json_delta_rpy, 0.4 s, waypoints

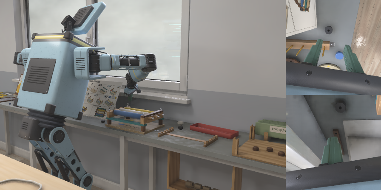R 558 -106 899, 35 37 -86, -93 4 -37, 0. L 320 358 931, 0 1 -100, -98 18 0, 46. Base. Camera -1107 -1423 1274, 80 58 -16, 59 -81 1

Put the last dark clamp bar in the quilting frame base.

{"right": {"position": {"x": 33.0, "y": 72.2, "z": -92.5}, "rotation": {"roll": 9.1, "pitch": -6.7, "yaw": 3.2}}, "left": {"position": {"x": 0.1, "y": 0.1, "z": 0.1}, "rotation": {"roll": -0.1, "pitch": 0.0, "yaw": 0.1}}, "base": {"forward": 0.0, "left": -0.1, "turn_left": 0.0}}
